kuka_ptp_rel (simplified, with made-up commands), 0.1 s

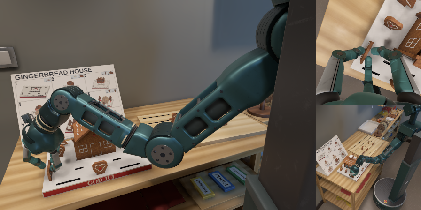R joints -78 37 84 11 -75 142, 214 572 61, 28 18 -94, 37 -93 -7, 17, tips 0 -19 152, 13 8 152, -13 8 151. Torso joints 608. Base. Camera -325 243 448, 93 0 -36, -1 -100 -2

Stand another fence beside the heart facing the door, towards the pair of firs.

PTP_REL {A1 -0.01, A2 0.07, A3 0.12, A4 -0.01, A5 -0.20, A6 0.05}
GRIP(19.1)
SET_torso({t1 10.0})
